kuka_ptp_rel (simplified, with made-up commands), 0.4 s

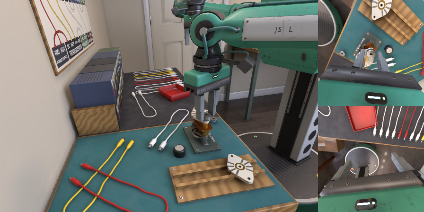R joints 109 56 -89 125 -72 97 -110, 444 -232 219, 0 0 -100, 0 -100 0, 110. L joints 93 29 -92 81 93 -91 150, 675 150 111, -1 1 -100, 99 13 -1, 33. Torso joints 499. Base. Camera 956 490 359, -35 -82 -46, -90 43 -7

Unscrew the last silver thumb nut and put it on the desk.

R: PTP_REL {A1 -0.26, A2 0.09, A3 -0.16, A4 0.17, A5 -0.33, A6 -0.25, A7 0.01}
L: PTP_REL {A1 -0.28, A2 0.06, A3 0.06, A4 -0.12, A5 0.04, A6 0.14, A7 -47.98}
L: GRIP(32.7)
SET_torso({t1 2.9})
